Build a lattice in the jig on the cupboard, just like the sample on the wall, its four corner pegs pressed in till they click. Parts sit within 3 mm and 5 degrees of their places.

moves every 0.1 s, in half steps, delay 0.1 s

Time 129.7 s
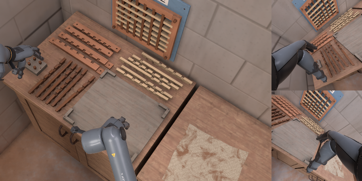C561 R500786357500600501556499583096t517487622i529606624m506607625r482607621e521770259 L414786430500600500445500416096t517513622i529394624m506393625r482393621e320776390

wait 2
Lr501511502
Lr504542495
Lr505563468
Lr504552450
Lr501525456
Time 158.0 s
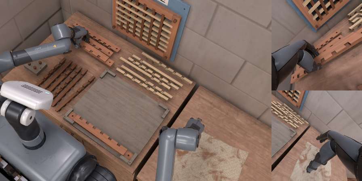C561 R577799363500600500557500582096t517487622i529606623m506607625r487540567e538796269 L461833498502600506443506418028t516475623i525431625m506431624r487460560e372783423

L571482430498500499500
L574494426
L574498424497500497500r500499499
L574498424
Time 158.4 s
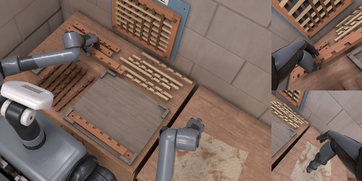C561 R577800363500600500557500582096t517487622i529606623m506607625r487540567e538796269 L477831482504600505444506418028t516475623i525431625m506431624r487459558e378789422

L572498425
L572500425498500499500t506462484r500499499e548524499
L574498424497500497500e551522499
L572500425e555522495
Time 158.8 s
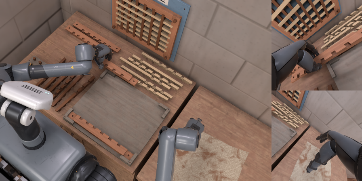C561 R577800363500600500557500582096t517487622i529606623m506607625r487540567e538796269 L493831466505600503444506418027t516475623i525431625m506431624r487458557e389794422

L572498425497502497500e559522493
L572498425e563520491
L572498425498500499500e564520490
L572500425500500497500e567516487
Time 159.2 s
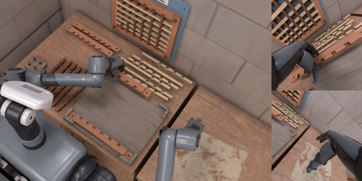C561 R577800363500600500557500582096t517487622i529606623m506607625r487540567e538795269 L508831450506600502443505418027t516475623i525431625m506431624r487458557e402799420

L571502427e567514484
L559506440500500497500e556510485
L540514460498500499500
L520516477
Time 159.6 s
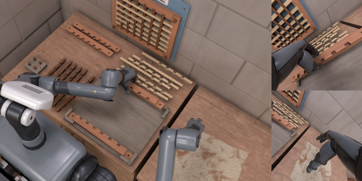C561 R578800363500600500557500582096t517487622i529606623m506607625r487540567e538796269 L521833437507600502444506418027t516475623i525431625m506431624r487458557e414801416

L507508492
L500502500
hold
hold
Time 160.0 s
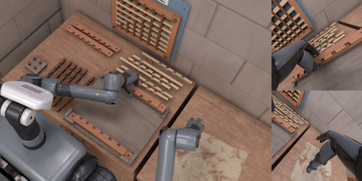C561 R577800363500600500557500582096t517487622i529606623m506607625r487540567e538796269 L522834436507600502443505418027t516475623i525431625m506431624r487458557e415802416

L500510500500498500500
L500522500500496503500
L501524498
L500518500
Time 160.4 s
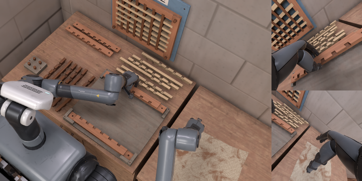C561 R577800363500600500557500582096t517487622i529606623m506607625r487540567e538796269 L522837436506600502445505417027t516475623i525431625m506431624r487458557e415802415

L499510502
L496506502
L497510500502500501500
L500516500503500503500
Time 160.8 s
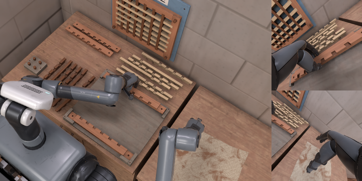C561 R577800363500600500557500582096t517487622i529606623m506607625r487540567e538796269 L522840436505600502445505417028t516475623i525431625m506431624r487458557e415803414

L503516503503500503500
L505512504t507462484r500499500
L503504503502500501500
L500500500
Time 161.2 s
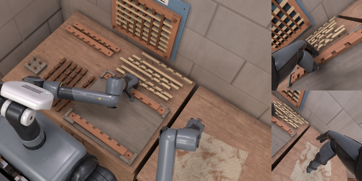C561 R577800363500600500557500582096t517487622i529606623m506607625r487540567e538796269 L522843437504600504445505417028t517475623i525431625m506431624r486457557e416803414

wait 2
L500500500t503479494i499510497m500510497
L498502499499498502500t499500500i500501500m500501500
Lt500501500i500499500m500499500
Lt500501500i500499500m500498500
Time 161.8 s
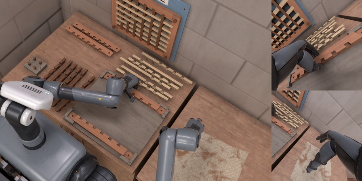C561 R577800363500600500557500582096t517487622i529606623m506607625r487540567e538796269 L522843437503600504445505417030t516477624i526431625m506430625r486457557e417803414

Lt500501500i500498500m500498500
L498498499t500502500i500497500m500497500
L500496500t501506500i501494500m500495500r500501504
L499492502t501504500i500496500r500501505
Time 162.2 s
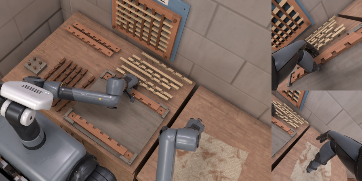C561 R577800363500600500557500582096t517487622i529606623m506607625r487540567e538796269 L522842437503600504445505417037t516480624i526426625m506426625r486457558e417803414

L496478505i500498500m500499500r500501505
L491464513r500501505
L473464540499500502500t500499500r500501504e479482524
L454472569495502503500r500501504
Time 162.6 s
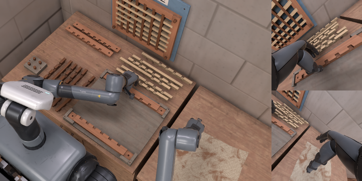C561 R577800363500600500557500582096t517487622i529606623m506607625r487540567e538795269 L520837440502600503445504417041t517482624i526424625m506425625r487459564e414801416

L441484589493502505500
L439494595493500505500
L439498595495500503500
L437500594496500505500e458474524
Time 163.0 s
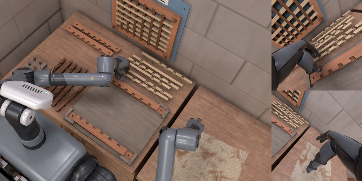C561 R577800363500600500557500582096t517487622i529606623m506607625r487540567e538795269 L507834460500600498444499417040t517482624i526424625m506425625r487459567e405797422

L437500594496500505500e462470525
L439498595495500503500
L439500595495500503500
L437500594495500506500
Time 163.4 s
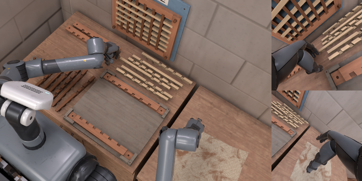C561 R577800363500600500557500582096t517487622i529606623m506607625r487540567e538796269 L493834480496600494444493417040t517482624i526424625m506425625r487459567e398791427

L439498592495500506500
L439498595495500503500
L437500594495500503500
L437500594496500505500
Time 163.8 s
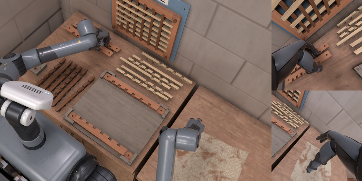C561 R577800363500600500557500582096t517487622i529606623m506607625r487540567e538796269 L480834500493599490444487418040t517482624i526424625m506425625r487459567e397785431

L440500594496500505500
L443502588496500505500
L457512566
L473520540499500502500
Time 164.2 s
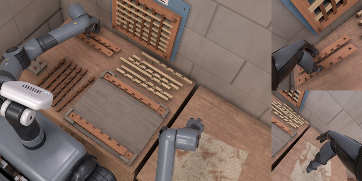C561 R577800363500600500557500582096t517487622i529606623m506607625r487540567e538796269 L468835518490599486445483419040t517482624i526424625m506425625r487459567e403779434

L488516516
hold
hold
L500500500
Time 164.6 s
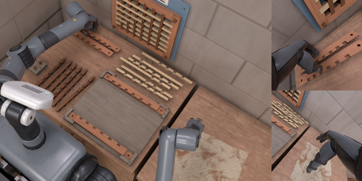C561 R577800363500600500557500582096t517487622i529606623m506607625r487540567e538796269 L466837520490598486445483419040t517482624i526424625m506425625r487459567e405778435

hold
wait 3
L500502500t500494500i499506500m500506500
L500506500t500489500i499512500m500511500
L500508500t500491499i500505499m500504499r500500499
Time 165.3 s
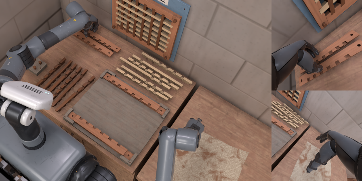C561 R577800363500600500557500582096t517487622i529606623m506607625r487540567e538796269 L466838520490598486445483419035t517479624i526427625m506428625r487459567e406778435

L498506499t499500500i500502500m500501500r500501500
L498506499t500498500i500503500m500503500
L500506500t501491498i499507499m500506499r500500499
L501512498t503475492i499514496m500513495r500500497
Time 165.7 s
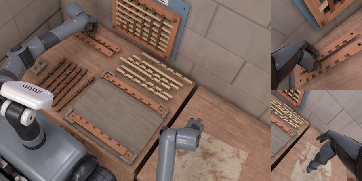C561 R577800363500600500557500582096t517487622i529606623m506607625r487540567e538796269 L466840520490598486445483419023t517473624i525434625m506434625r487460566e406779434

L500516500t500501500i500501500m500501500r500500501
L498516499t500494498i500504499m500504499r500499500
L500508500t498512504i501494502m500495503r500500502
L502502504
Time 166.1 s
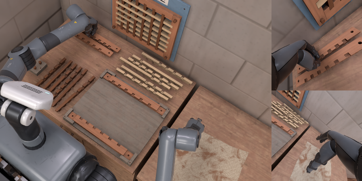C561 R577800363500600500557500582096t517487622i529606623m506607625r487540567e538796269 L466842520490598486445483419006t518463621i525441623m506440623r487460566e407780434

L506502508i501493502
L509502511m500497501
L509504511502502501500i501494502
L503502508i501494501
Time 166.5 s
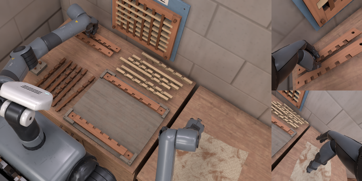C561 R577800363500600500557500582096t517487622i529606623m506607625r487540567e538796269 L467842522490599486444483419016t516470623i525438624m506437624r487460567e411778434

L500498503500500500500i501494501m500498500
L500492500i501494501m500499500
L497488497501500498500m500501500
L487490484509500492500i500501500m500501500
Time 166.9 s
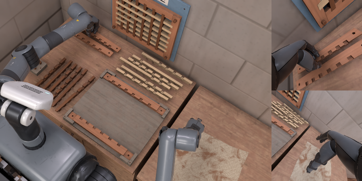C561 R577800363500600500557500582096t517487622i529606623m506607625r487540567e538796269 L468841522490599487444483419020t516470623i525432625m506435625r487460567e410778435

L476496469519500487500i500503500e395532478
L470500461524500484500i500504500e386532467
L473502461523500483500
L484502476513500488500
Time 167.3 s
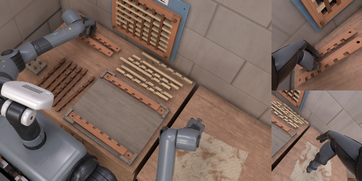C561 R577799363500600500557500582096t517487622i529606623m506607625r487540567e538796269 L464840517499600501443500418018t516470623i525435625m506436625r487460567e388785429

hold
hold
hold
hold
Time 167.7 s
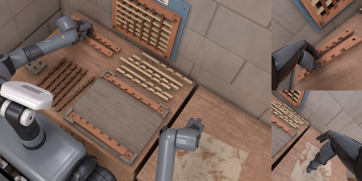C561 R578800363500600500557500582096t517487622i529606623m506607625r487540567e538796269 L463840515502600505443505418018t516470624i525436625m506436625r487460567e386786427

L498498499
L500498497
L500498497
hold
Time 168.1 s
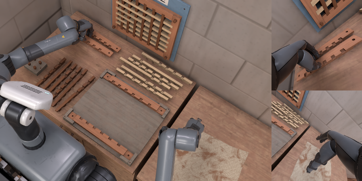C561 R577800363500600500557500582096t517487622i529606623m506607625r487540567e538796269 L463840514502600505443505418018t516470624i525436625m506436625r487460567e386786427

hold
hold
Lt500505500i501495500m500495500
L500502500t500510500i501491500m500491500
L500504500
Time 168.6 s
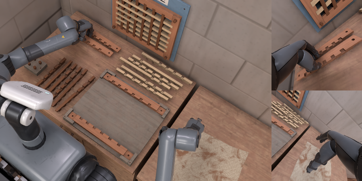C561 R577800363500600500557500582096t517487622i529606623m506607625r487540567e538796269 L462840514502600505443505418026t516474624i525432625m506432625r487460567e386786427

L502506501m500495500
L502506501501500498500
L500506500
L500514500
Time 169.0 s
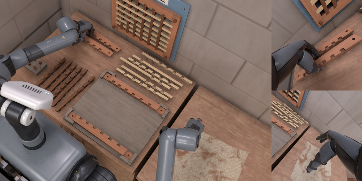C561 R577800363500600500557500582096t517487622i529606623m506607625r487540567e538796269 L463842515503600505443506418037t516480623i526427625m506427625r487460567e386786427

L500520500
L500518500
L499514502
L500508500
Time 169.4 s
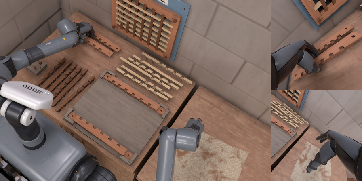C561 R577800363500600500557500582096t517487622i529606623m506607625r487540567e538796269 L463845515503600505443506418037t516480623i526427625m506427625r487460567e387787427

L500504500
hold
L500502500
Lm500499500
hold
Lt500497500i500505499m500502500
L500502500t500495500i499507499m500505500
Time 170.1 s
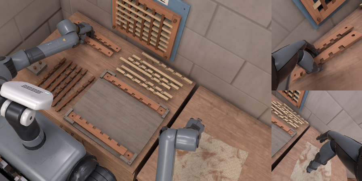C561 R577800363500600500557500582096t517487622i529606623m506607625r487540567e538796269 L462846515503600505443506418037t516480623i526427625m506427624r487460567e387788426

L500504500
Lt501500500i500499500m500505500
Lt501493499i500503499m500502499
Lt502478494i499511497m500509496r500499498
L500500500t504464488i499518495m500515494r500500497
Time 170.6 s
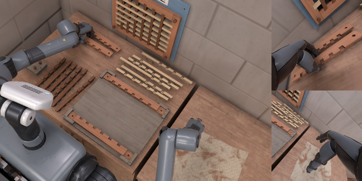C561 R577800363500600500557500582096t517487622i529606623m506607625r487540567e538796269 L463846515503600506443506418030t516477623i526431624m506431624r487460566e387788426

L500488500t505461484i498520494m500518493
L501472498r500500497
L505446491i498521494m500518493r500500497
L508432478i498521493r500500497
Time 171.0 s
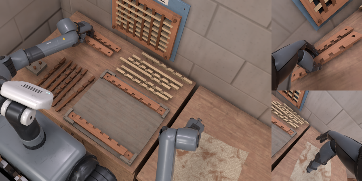C561 R577800363500600500557500582096t517487622i529606623m506607625r487540567e538796269 L463840514503600505443506418028t516475623i526431625m506431624r487460562e385786427

L521444445r500500497
L533466415
L542488399r500499497
L546496397e487518481
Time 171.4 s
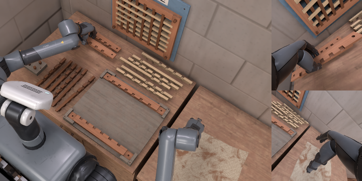C561 R577800363500600500557500582096t517487622i529606623m506607625r487540567e538796269 L469832499503600506444507418028t516475623i526431625m506431624r487459559e380788424

L546500394497502500500
L543498398r500499499
L543500398498500499500
L543500398498500499500
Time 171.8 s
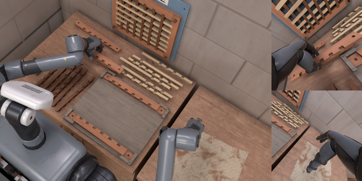C561 R577800363500600500557500582096t517487622i529606623m506607625r487540567e538796269 L479832476503600505443506418027t516475623i526431625m506431624r487458557e380793419

L543500398
L543498398
L545500396497500500500
L543500398e532526485
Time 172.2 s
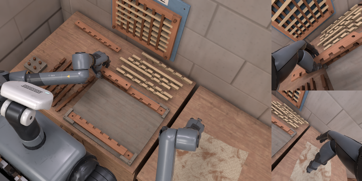C561 R577800363500600500557500582096t517487622i529606623m506607625r487540567e538795269 L488832454503600505443506418028t516475623i526431625m506431624r487458557e385800415

L543498398498500499500e536524486
L543498398e541526483
L543500398
L543500398
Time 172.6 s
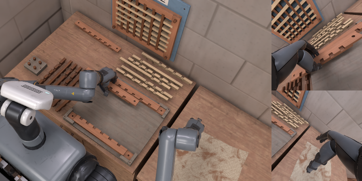C561 R577800363500600500557500582096t517487622i529606623m506607625r487540567e538795269 L498832432504600504444506418028t516475623i526431625m506431624r487458557e393805411

L544504400
L540514408
L526532436497500500500e528514479
L513544466
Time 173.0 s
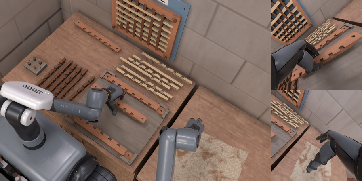C561 R578800363500600500557500582096t517487622i529606623m506607625r487540567e538795269 L506835413504600504444506418028t516475623i526431625m506431624r487458557e403810405

L505540488
L500528497
L498514499
hold
